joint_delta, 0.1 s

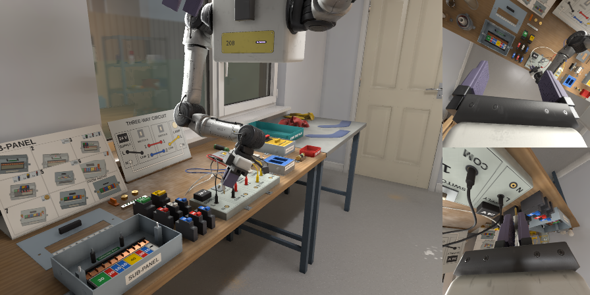R joints 14 4 -80 92 -12 -103 115, 263 37 921, 38 -30 -88, 61 79 -1, 10. L joints 104 35 -84 112 -76 71 4, 468 40 1447, 12 -43 -89, -96 -27 0, 94. Torso joints 769. Base. Camera 1057 553 1336, -79 -54 -29, -56 83 0

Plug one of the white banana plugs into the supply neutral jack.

R498483455429457540518490 B500500500
